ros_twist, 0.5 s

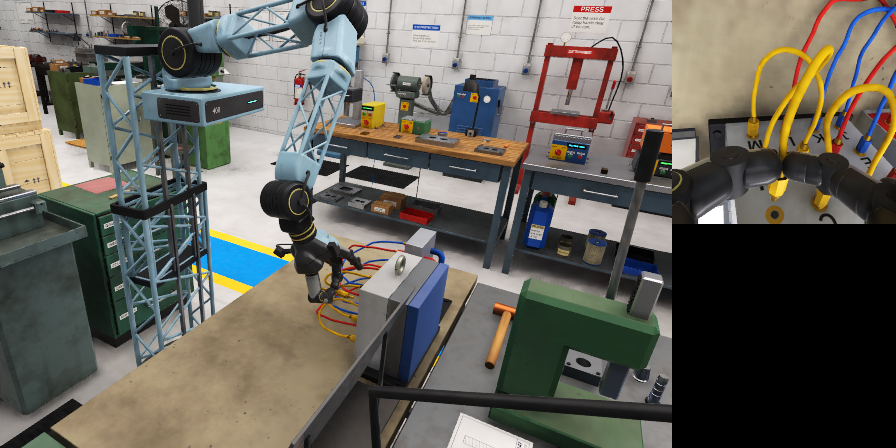R 636 -285 168, 33 30 -90, 3 94 33, 0, tips 0 -14 159, 30 101 174, 0 8 161, -30 95 176. Base. Camera 925 -1160 746, -29 87 -40, 94 34 5

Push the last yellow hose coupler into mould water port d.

twist: {linear: {x: 0.012, y: -0.001, z: 0.002}, angular: {x: 0.00, y: 0.00, z: 0.00}}
gripper: {position: 0.000}
thumb: {thumb_x: 0.000, thumb_y: 0.000, thumb_z: 0.000}
index: {index_x: 0.000, index_y: 0.000, index_z: 0.000}
middle: {middle_x: 0.000, middle_y: 0.000, middle_z: 0.000}
ring: {ring_x: 0.000, ring_y: 0.000, ring_z: 0.000}
cmd_vel: {linear: {x: 0.000, y: 0.000}, angular: {z: 0.000}}
